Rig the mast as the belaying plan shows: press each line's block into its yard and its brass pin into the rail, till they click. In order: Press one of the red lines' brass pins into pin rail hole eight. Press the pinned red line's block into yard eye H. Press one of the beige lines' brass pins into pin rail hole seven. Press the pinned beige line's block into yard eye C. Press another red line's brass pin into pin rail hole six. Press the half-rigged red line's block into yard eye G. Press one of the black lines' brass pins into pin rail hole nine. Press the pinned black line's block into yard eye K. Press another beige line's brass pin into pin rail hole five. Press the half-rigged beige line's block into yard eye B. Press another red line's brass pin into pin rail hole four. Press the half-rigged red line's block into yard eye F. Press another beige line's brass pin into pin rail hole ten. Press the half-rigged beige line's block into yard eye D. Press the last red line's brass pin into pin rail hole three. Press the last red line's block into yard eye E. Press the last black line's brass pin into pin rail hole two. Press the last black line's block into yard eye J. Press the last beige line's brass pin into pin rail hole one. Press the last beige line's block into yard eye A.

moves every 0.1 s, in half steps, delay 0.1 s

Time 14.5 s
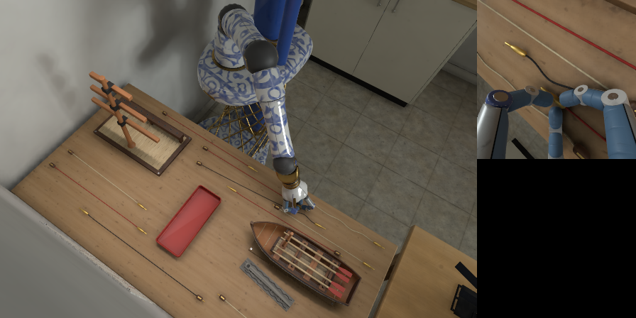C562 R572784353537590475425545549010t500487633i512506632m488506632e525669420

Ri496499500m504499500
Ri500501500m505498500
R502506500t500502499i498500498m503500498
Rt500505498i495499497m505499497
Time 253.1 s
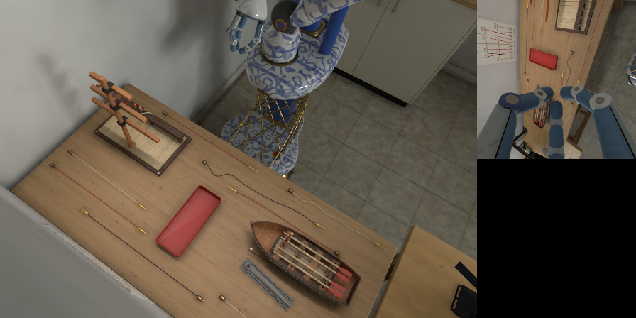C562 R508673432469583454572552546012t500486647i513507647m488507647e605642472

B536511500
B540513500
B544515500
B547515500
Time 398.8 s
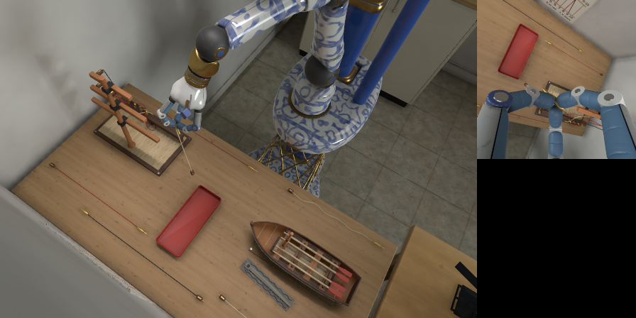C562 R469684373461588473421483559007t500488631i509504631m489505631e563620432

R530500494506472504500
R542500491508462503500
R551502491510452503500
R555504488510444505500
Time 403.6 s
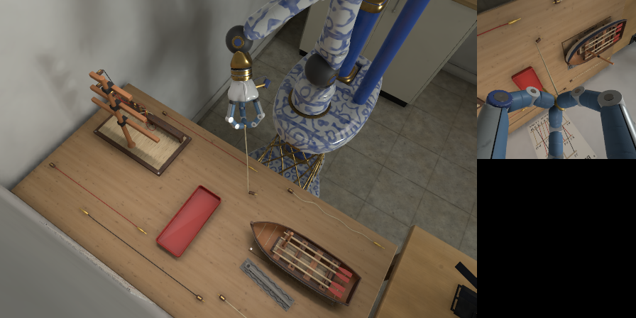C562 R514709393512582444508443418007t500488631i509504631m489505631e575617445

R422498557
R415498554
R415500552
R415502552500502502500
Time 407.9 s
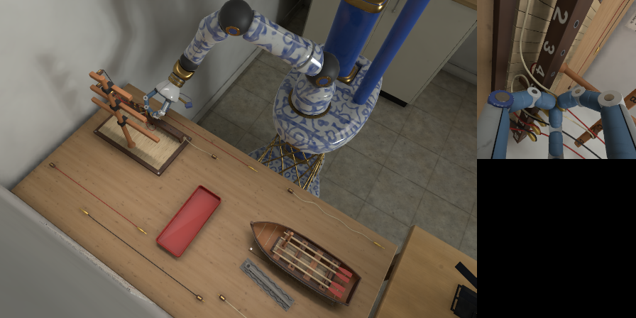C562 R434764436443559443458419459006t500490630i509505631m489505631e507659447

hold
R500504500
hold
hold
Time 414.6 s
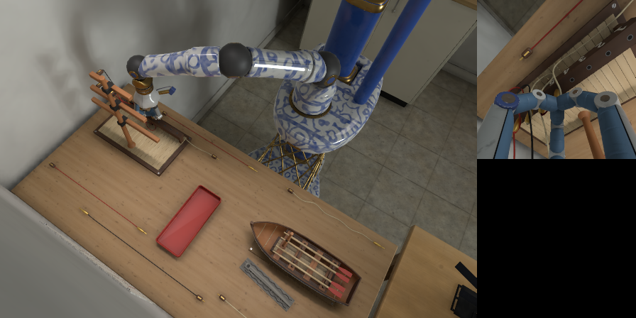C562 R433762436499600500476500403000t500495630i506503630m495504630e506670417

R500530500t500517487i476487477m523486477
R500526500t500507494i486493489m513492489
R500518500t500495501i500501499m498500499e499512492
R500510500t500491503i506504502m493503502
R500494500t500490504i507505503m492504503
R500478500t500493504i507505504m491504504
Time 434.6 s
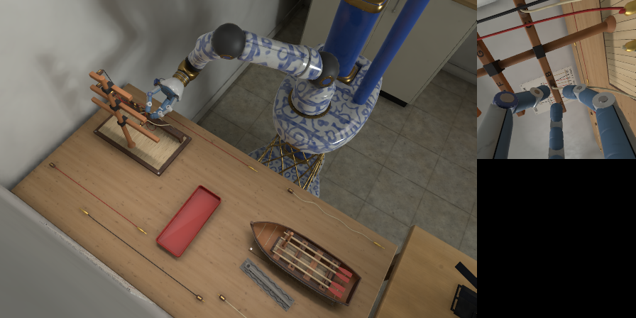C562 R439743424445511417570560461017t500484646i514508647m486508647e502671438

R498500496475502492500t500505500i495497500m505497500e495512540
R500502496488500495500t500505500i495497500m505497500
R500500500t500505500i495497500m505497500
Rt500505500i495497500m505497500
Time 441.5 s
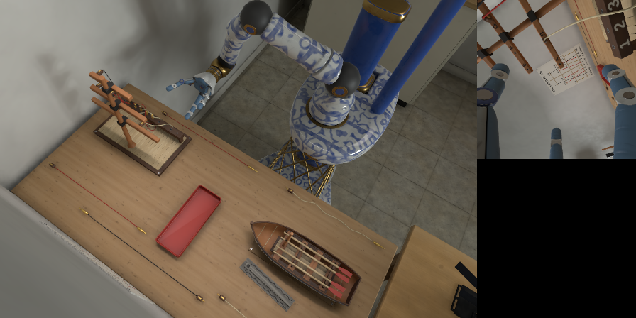C562 R468740433444501417573549452141t500421648i567539648m433539648e523666457

Rt500498499i502501499
Rt500504499i498499499m502499499
R504502498504498502500t500510500i493495500m507496500
R508504493510496505500t500512500i490494500m510494500
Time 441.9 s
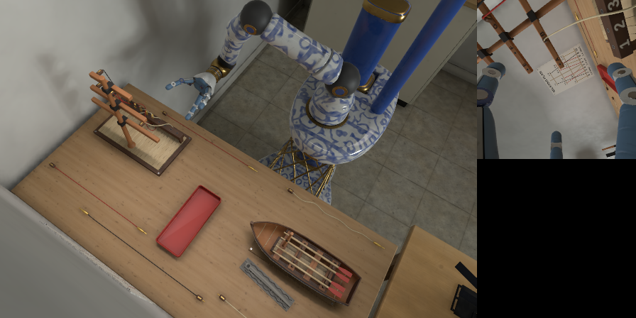C562 R468740433445501417573550453138t500423647i567539647m433538647e523666457

R515506489519494509500t500510500i490494500m510494500
R521508485527490512500t500507500i491495500m509495500
R525510482533486514500t500505500i491495500m509495500
R529512478537484516500t500505500i491495500m510495500
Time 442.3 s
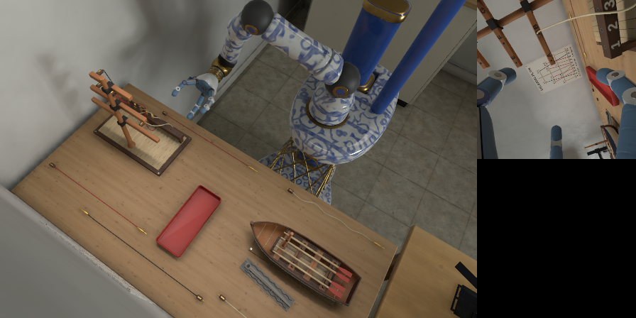C562 R472742430450512414571563468112t500435647i555532647m445531647e523662453

R529512478537482518500t500506500i491495500m510495500
R530512476537480520500t500507500i491495500m510495500
R531512478535478520500t500508500i490494500m510494500
R531514478535476518500t500508499i490494498m510494496
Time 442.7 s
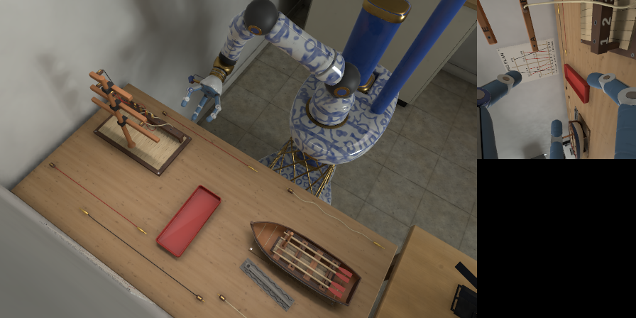C562 R479746425459529413563577496089t500443647i544525647m458525647e526656446

R531514478535476518500t500508499i490494493m510494492
R528514476533474518500t500508500i490494489m510494488
R530514476531472516500t500509498i489494488m510494489
R528514476531470516500t500512493i490494492m510494494
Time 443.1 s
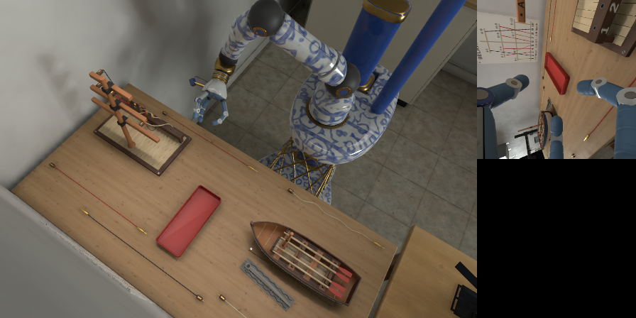C562 R486749421470545416550582526060t500454646i529517636m471517635e528651439

R531514478529470516500t500512490i491495497m509494498
R530512476529468518500t500512489i491495499
R529512478527468516500t500510493i495497500m505497500e515482459
R528514476527466514500t500508496i495497499m504498499
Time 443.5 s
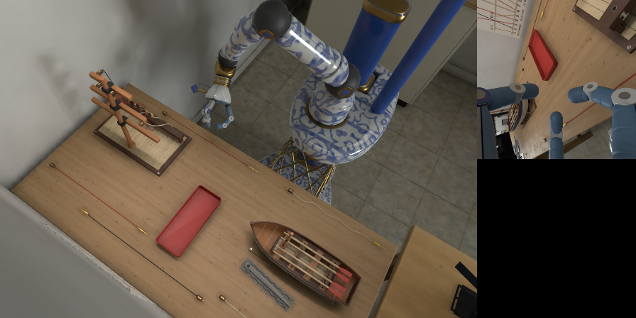C562 R492752416482559421531580552034t500470634i519511633m480511633e531647432

R530516476525464514500t500506499i497498500
R530514476525464514500t500505500i498499500
R530514476523464513500t500504500
R530514476523462513500
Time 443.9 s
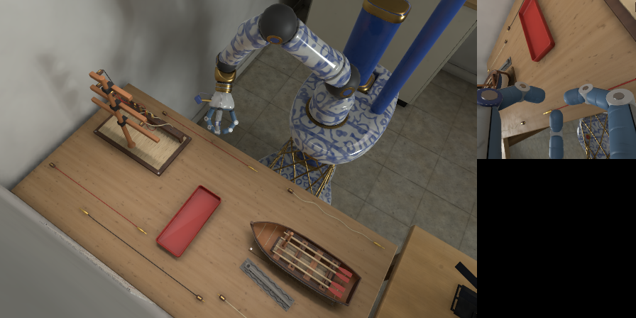C562 R498755412493570428510572569026t500476633i517510633m483510632e534644426

R528514476521460511500t500505498i494497497m506497497
R529514478519460509500t500503500i499500500m501500500
R528514476519458509500t500503499i497498498m503498499
R530514476517458509500t500501501i503501501m498501502
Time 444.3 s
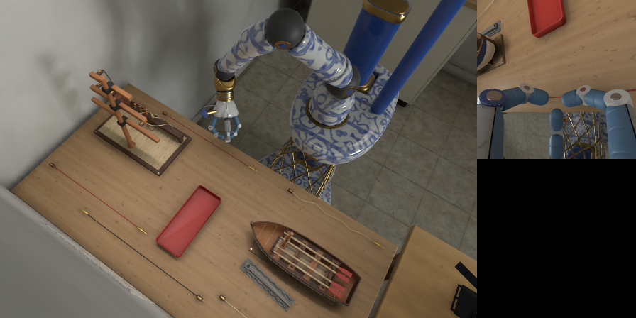C562 R506759407509580441479560578019t500481632i514508632m485509631e538642417

R530514476514458507500
R530514476514456505500m498501501
R530514476514456505500
R530516474512456503500
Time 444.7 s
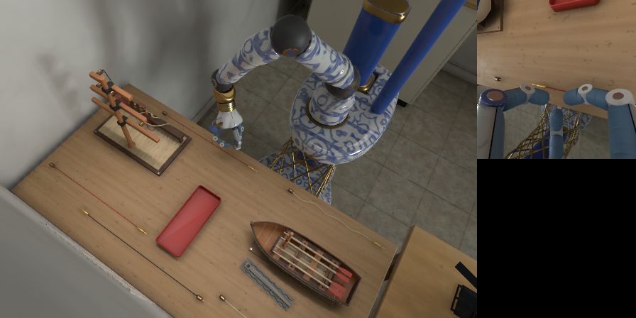C562 R512762402521586454453550573022t500481633i516509632m484509633e541641411

R530516476510456501500
R528516476510458499500
R527512480508462499500
R523510482506468500500
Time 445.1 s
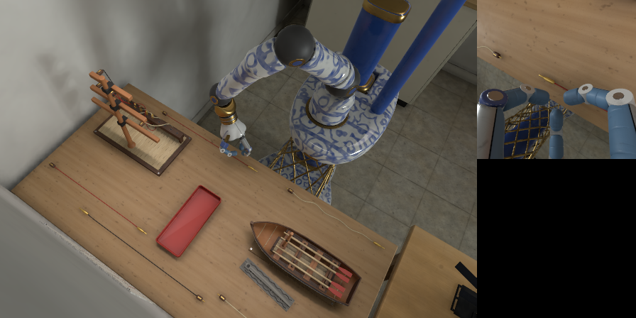C562 R519766398533589469432545558022t500481633i516509632m484509633e543643404

R517508487504476500500
R509504491502486498500
R506502496502494498500
hold
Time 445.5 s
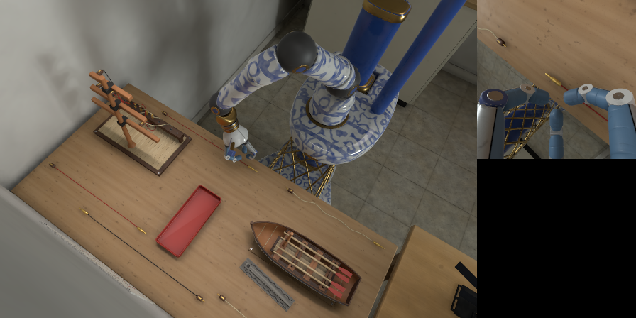C562 R521767396537590475426545550022t500481633i516509632m484509633e543644401

hold
R500500500
R504510500
R512524497
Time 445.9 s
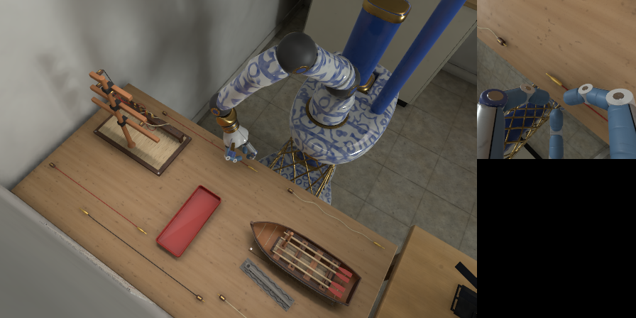C562 R522768396537590475426544550022t500481633i516509632m484509633e543644401

R520542495e485522487
R526554492498502502500e479528485
R525554490
R521546491
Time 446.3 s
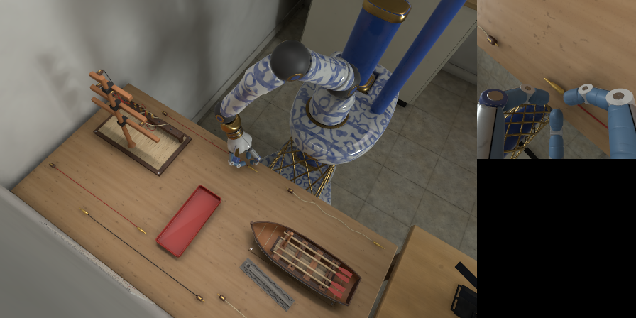C562 R526778395536590474426544551022t500481633i516509632m484509633e539649398

R518536493
R512526493
R504516496
R500508500
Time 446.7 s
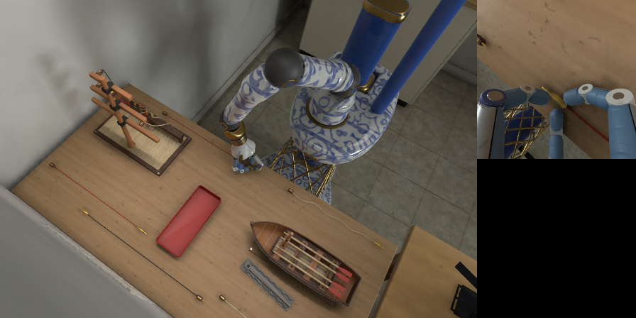C562 R529784393536590474426544551021t500481633i516508632m484508631e537653397

R500506500i500501501
Rm499503502
Ri500503502
Rm499504503
R502506498t500503500i498502502m501502503
R502508498t500505500i496500502m503500502
R502510498t500505500i496500501m504500502
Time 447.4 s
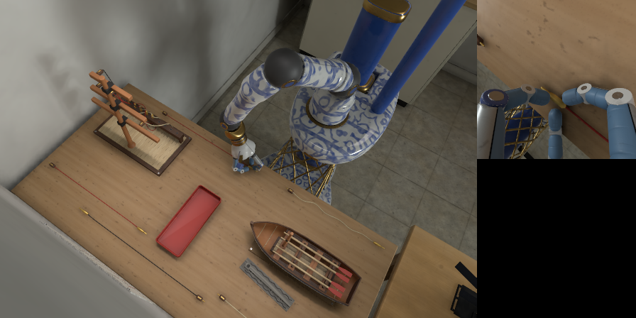C562 R529784393536590475426544551016t500484633i515507632m485506631e537653397

Rt500505500i496499501m504500501
Rt500500499i496499501m504500501
Ri501502501m504500501
Rt500499500m504500501
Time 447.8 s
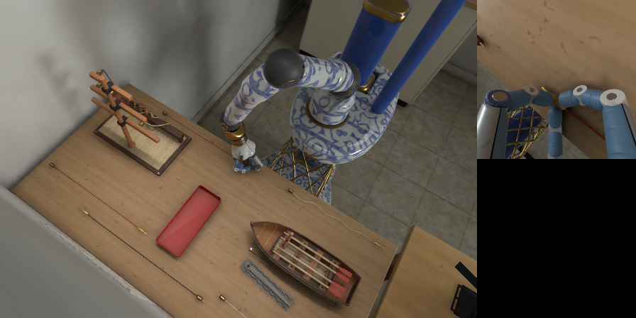C562 R529784393536590475426544551010t500485632i511504631m489504631e537653397

Ri500502501m500503501
Rt500502499i496500500m501502500
Rt500504498i495499499m502501499
Rm503501499
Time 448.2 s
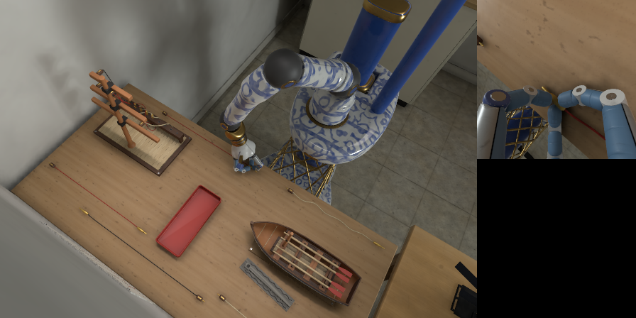C562 R529784393536590475426544551009t500486632i510504631m490503631e537653397

hold
Rt500502500m504501499
R500504500
R500500500
R500492500
R500480500i496499498m505500498
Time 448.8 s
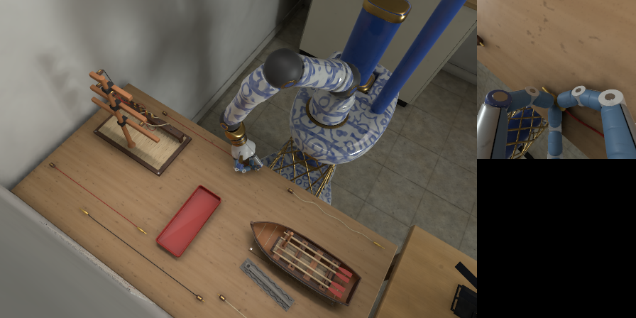C562 R529784393536590474426544551007t500488631i510504632m490504632e537653397

R500468500t500501499
R500462500i495499497m504499497
R500466500
R502476500
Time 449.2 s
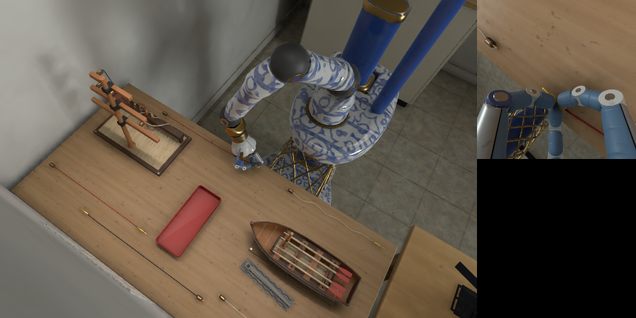C562 R529777393536590474426544551006t500489630i510504632m490504632e541648398

R500486500
hold
hold
hold
hold
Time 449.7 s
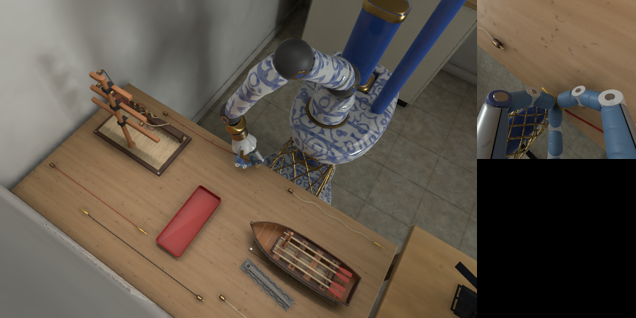C562 R529775393536590474426544551006t500489630i510504632m490504631e542646398

R490496505496496504500t500501500m505499497
R477492512493492511500
R457488523487486521500
R440482530482480529500i495498497
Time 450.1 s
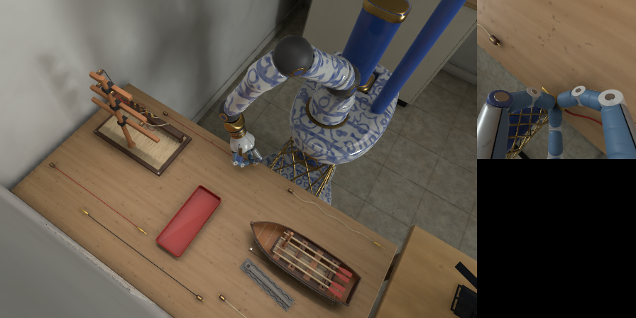C562 R524774396531591471420541544006t500489630i510504632m490504632e541645402

R424478539478474538500
R413474544477468546500
R409474548477466550500
R407472548479468551500
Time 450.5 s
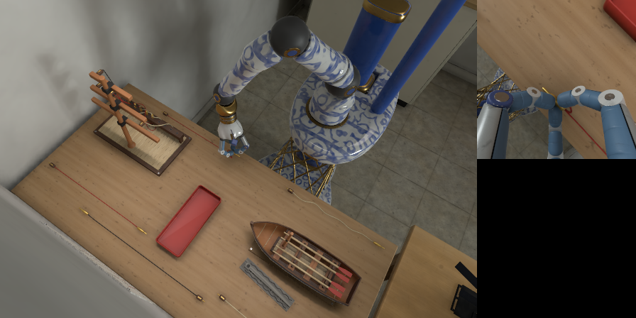C562 R506769404511591461404519519006t500489630i510504632m490504631e539641416

R407474548483468553500
R407472546487468553500i494499497e490502559
R409474546490470555500m506499497e490506555
R409474546492470555500
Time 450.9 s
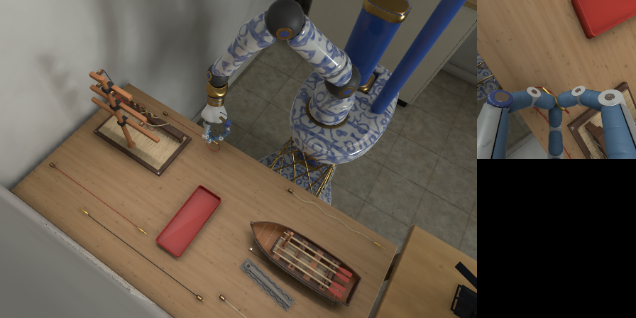C562 R486763413487586451402483496006t500489630i510504632m490504632e537641429

R409474546496472556500
R409474546498472558500
R409474546502474560500m506499496
R409476546504476560500i494499496
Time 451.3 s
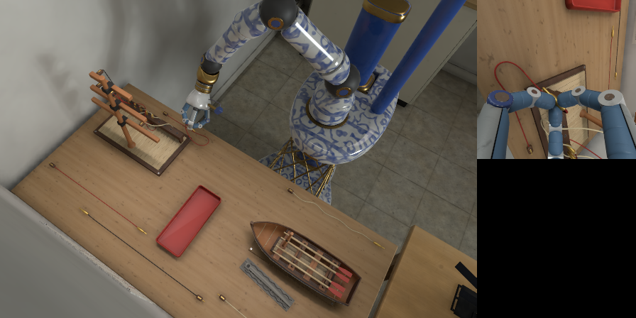C562 R466758423465575445419446477006t500489630i510504632m490504632e534645441

R411476544506480560500
R411478542508482558500
R422488533509486549500
R433498522509488542500
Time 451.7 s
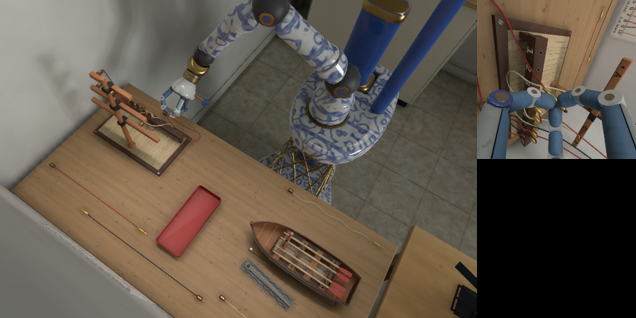C562 R447753431446561442450421464006t500489630i510504632m490504632e529652449

R452510507506492528500
R470516496503496516500
R483516491501500508500
R493514492
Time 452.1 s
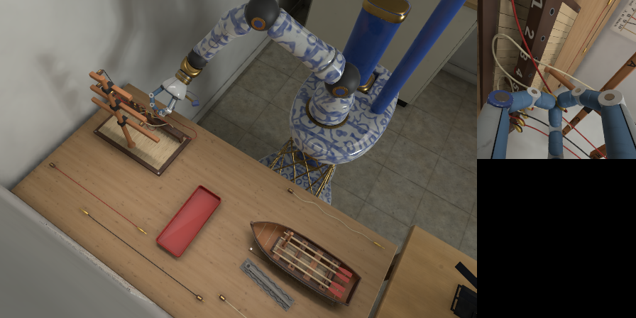C562 R440755432440554441463416460006t500489630i510504632m490504632e526658452

R498508496
hold
hold
hold
R502506500t500501499i492498494m508498494
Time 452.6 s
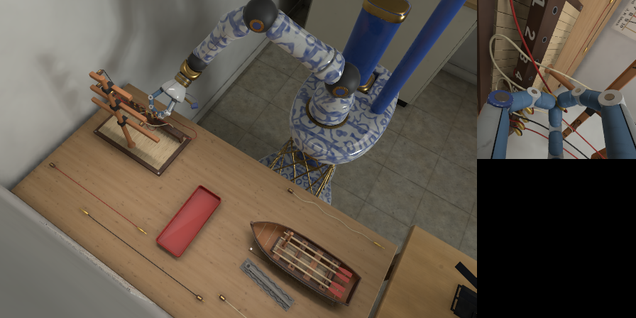C562 R439757431440554441463416460006t500489630i510504632m490504632e525659452

R502512500t500502499
R502518502502500498500m509498494
R500518504502502498500
R500518502502502498500i491498494
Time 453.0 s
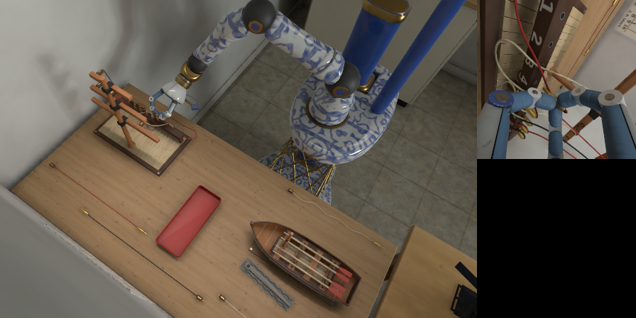C562 R439760432440555442462417460005t500490629i510504631m490504631e524661452

R502518500
R502516500t500500501
R500514500
R500510500
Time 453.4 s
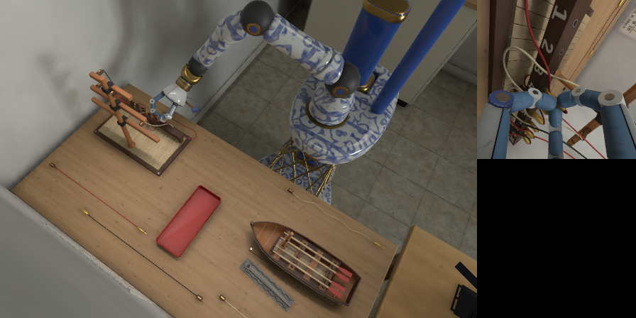C562 R440763432440556442462417460005t500491629i510504631m490504632e523663452

R500510500
hold
hold
hold
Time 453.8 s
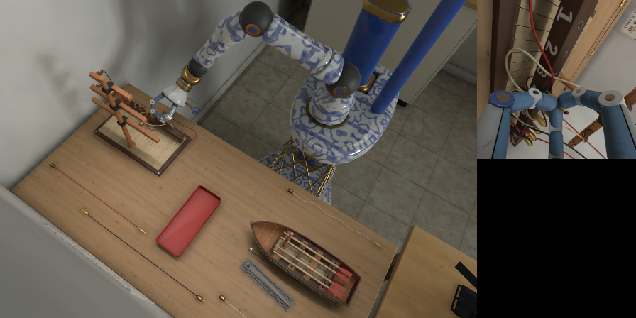C562 R440764432440556442462417460005t500491629i510505631m490505632e523663452

hold
R500504498504500496500t500502499i487494489m514495489
R498506498506500494500t500505498i484492486m517493486
R500508500500500500500
R504508502492500507500i483492486
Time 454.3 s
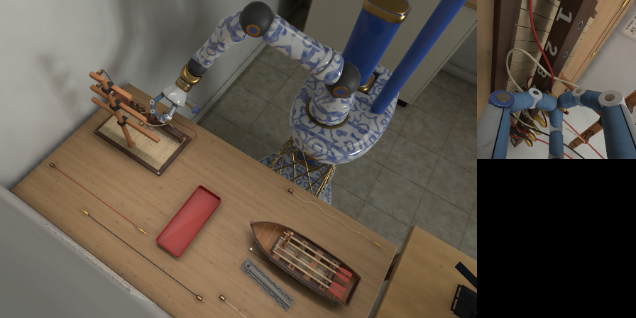C562 R439764432441558444460419458004t500492628i510505631m491505631e522663452

R502506502498500502500t500502500i483492485m517492485
R498504498506500496500
R498506498
R500508500500500500500
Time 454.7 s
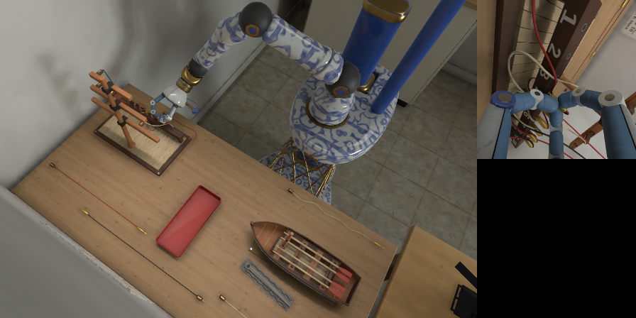C562 R440765432441557443461418458003t500493627i510505631m490505631e522663451

R500508502498500502500t500501501m518493485
hold
R500506500m518493484
Rt500501502i482492484
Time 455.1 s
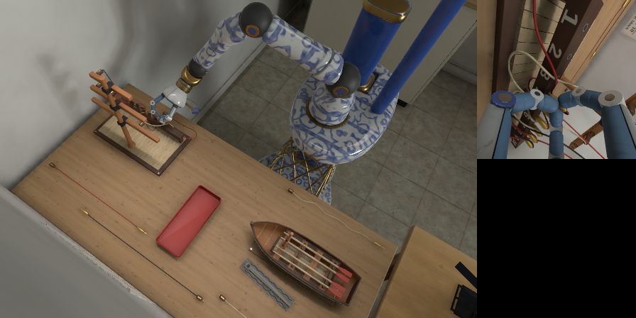C562 R440765432440556443461417459003t500493627i510505631m491505631e522664452

Rt500499502i484494486m516494486
R500504500t500498503i486495488m514495488
R500502500i489496492m511496492
Rt500499501i496499498m504499498
Rt500499500i500501500m500501500
